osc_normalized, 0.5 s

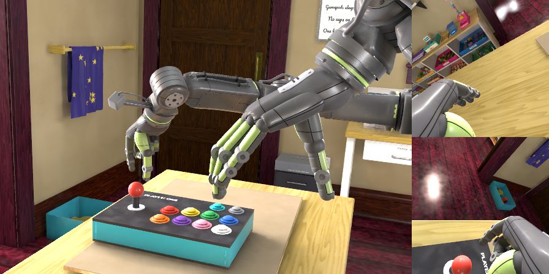R 677 -202 150, 0 2 -100, 58 -81 -1, 40, tips 14 10 124, 15 85 125, 7 45 69, -10 41 61, -22 40 55. L 423 269 292, 0 0 -100, -100 0 0, 96, tips 15 12 123, 21 -106 124, 4 -106 125, -13 -107 122, -28 -104 102. Base. Camera 468 773 461, 6 -97 -23, -100 -8 5

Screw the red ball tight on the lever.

[-0.260, -0.474, 0.453, -0.010, -0.004, 0.540, 0.17, 0.000, 0.000, 0.000, 0.000, 0.000, 0.000, -0.006, -0.007, 0.019, 0.001, 0.000, 0.015, 0.002, 0.000, 0.016, -0.003, -0.007, 0.003, 0.000, 0.000, 0.000, -1.00, 0.000, 0.000, 0.000, 0.000, 0.000, 0.000, 0.000, 0.000, 0.000, 0.000, 0.000, 0.000, 0.000, 0.000, 0.000, 0.000, 0.000, 0.000]
